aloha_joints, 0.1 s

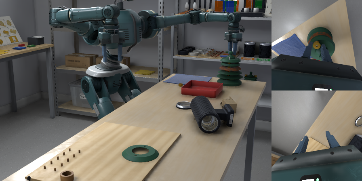R joints 134 67 -125 92 -74 96 -140, 442 -418 1005, 0 0 -100, 32 95 0, 60. L joints 105 61 -103 70 97 -92 -102, 514 468 933, 1 -1 -100, 94 -33 1, 30. Torso joints 316. Base. Camera 1707 -1483 1311, -70 67 -27, 69 72 -1
[1.826, 1.066, -1.805, 1.216, 1.696, -1.597, -1.772, 0.27, 2.332, 1.167, -2.175, 1.611, -1.292, 1.667, -2.449, 0.55, 0.316, 0.000, 0.000, 0.000]

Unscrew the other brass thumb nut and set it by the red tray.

[1.819, 1.069, -1.800, 1.223, 1.690, -1.592, -2.277, 0.27, 2.330, 1.168, -2.176, 1.613, -1.294, 1.664, -2.449, 0.55, 0.317, 0.000, 0.000, 0.000]
